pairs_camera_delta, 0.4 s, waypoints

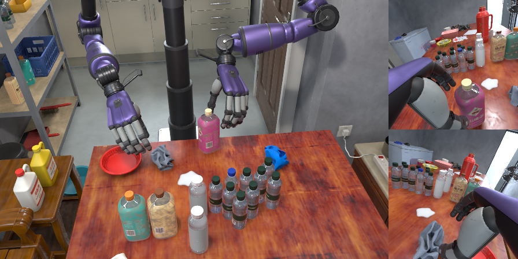R -218 48 1555, 42 78 46, 13 45 -89, 95, tips 27 21 217, 37 143 220, 7 143 219, -22 144 213, -48 147 191. L 111 -57 1601, -26 89 37, -46 -46 76, 104, tips 27 -17 218, 36 -148 220, 7 -147 219, -22 -147 213, -48 -151 191. Camera 1132, -4 -78 -63

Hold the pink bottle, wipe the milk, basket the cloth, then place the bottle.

R: position x=+0 y=+0 z=+0 rotation rx=+0.0 ry=+0.0 rz=-0.1 grip=+1 thumb thumb_x=+0 thumb_y=+0 thumb_z=+0 index index_x=+0 index_y=+0 index_z=+0 middle middle_x=+0 middle_y=+0 middle_z=+0 ring ring_x=+0 ring_y=+0 ring_z=+0 little little_x=+0 little_y=+0 little_z=-1 | L: position x=-39 y=+28 z=-2 rotation rx=-0.3 ry=-0.1 rz=-0.1 grip=-14 thumb thumb_x=-1 thumb_y=-8 thumb_z=+0 index index_x=+0 index_y=+9 index_z=+0 middle middle_x=+0 middle_y=+7 middle_z=+0 ring ring_x=+0 ring_y=+7 ring_z=+0 little little_x=+0 little_y=+7 little_z=+0
